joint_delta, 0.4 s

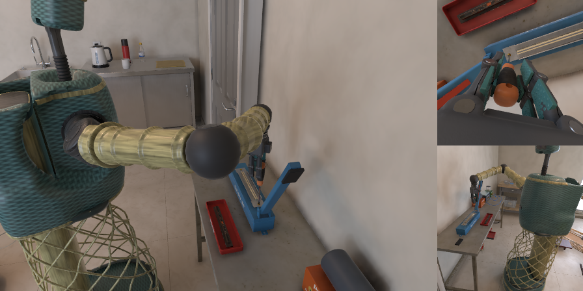R joints 131 65 44 119 -79 -76 98, 623 -374 245, 1 0 -100, 79 61 1, 31. Torso joints 695. Base. Camera 15 -1159 884, 43 77 -47, 87 -49 0

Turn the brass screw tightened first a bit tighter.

R514504513500517478356469 B500500500
